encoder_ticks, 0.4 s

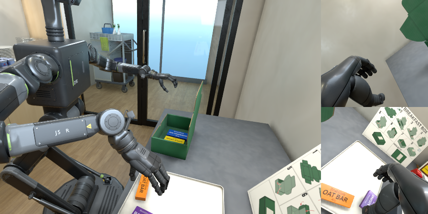R joints 29 82 -36 119 50 -62 55, 428 -403 116, 0 0 -100, 97 -23 0, 79, tips 15 0 124, 21 94 126, 4 94 126, -13 94 122, -28 95 107. L joints 6 67 -11 107 58 -15 7, 526 358 148, 59 -19 -79, -75 25 -62, 54, tips 15 -12 124, 21 -81 125, 4 -82 125, -12 -82 122, -28 -84 109. Torso joints 298. Base. Camera 450 -799 557, 1 90 -43, 100 1 5
2381,2981,1642,3406,2616,1338,2679,79,15,0,124,21,94,126,4,94,126,-13,94,122,-28,95,107,2113,2805,1918,3266,2706,1876,2133,54,15,-12,124,21,-81,125,4,-82,125,-12,-82,122,-28,-84,109,298,0,0,2048

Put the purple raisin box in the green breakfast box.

2330,2995,1623,3373,2543,1347,2810,79,15,0,124,21,94,126,4,94,126,-12,94,122,-28,95,106,2113,2805,1918,3266,2705,1875,2133,54,15,-13,124,21,-81,125,4,-81,125,-12,-82,122,-28,-84,109,298,0,0,2048
